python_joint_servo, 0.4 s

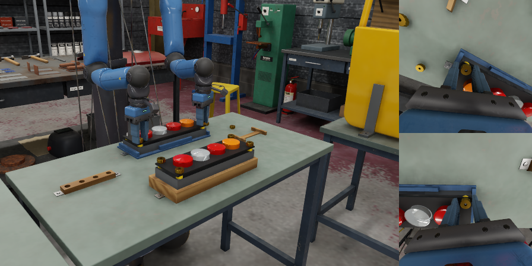R joints 14 -11 115 0 -104 167, 354 -284 66, 0 0 -100, -1 -100 0, 32. L joints -31 6 97 0 -102 -143, 418 16 66, 1 0 -100, 10 -99 0, 32. Torso joints 769. Base. Camera 1170 -1112 525, -52 77 -35, 82 57 3
right.servo_j([0.245, -0.195, 2.006, 0.001, -1.814, 2.911])
right.gripper.move(0.032)
left.servo_j([-0.535, 0.100, 1.694, -0.002, -1.787, -2.503])
left.gripper.move(0.032)
torso.move(0.769)
base.move(0.000, 0.000, 0.000)

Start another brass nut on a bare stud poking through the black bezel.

right.servo_j([0.162, -0.185, 2.130, -0.001, -1.947, 2.725])
left.servo_j([-0.478, 0.101, 1.791, -0.003, -1.884, -2.325])
